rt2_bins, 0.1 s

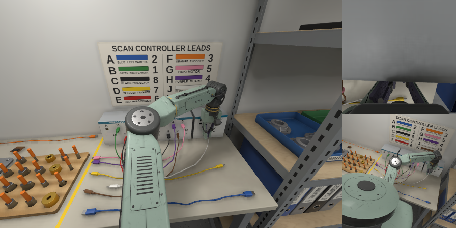R 780 -261 49, 3 1 -100, 2 -100 0, 11. Base. Camera 246 -10 489, 86 -10 -49, -11 -99 0

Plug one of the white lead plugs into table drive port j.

0 131 128 128 128 128 128 255 128 128 128
